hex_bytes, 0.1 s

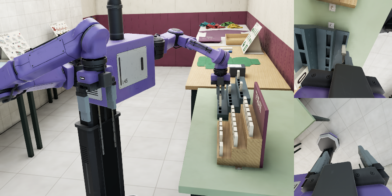R -149 318 786, 0 100 0, -58 0 -81, 94. L 362 544 1470, 3 100 -2, -97 4 22, 11. Base. Camera 648, -1 34 94, 100 4 0

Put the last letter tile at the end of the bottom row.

80080080080080080000093180280D8268187FEFFF800800800
